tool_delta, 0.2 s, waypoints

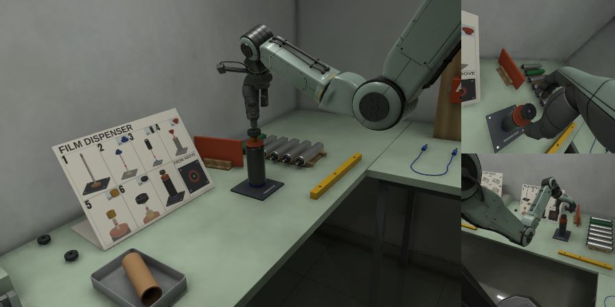R 46 294 1024, 0 100 0, 3 0 100, 74, tips 19 10 149, 31 102 150, 8 104 150, -13 49 79. Camera 538, -3 37 93, 100 8 0

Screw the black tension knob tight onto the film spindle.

R486484463501499472516t500491500i500509500m500508500r500500500
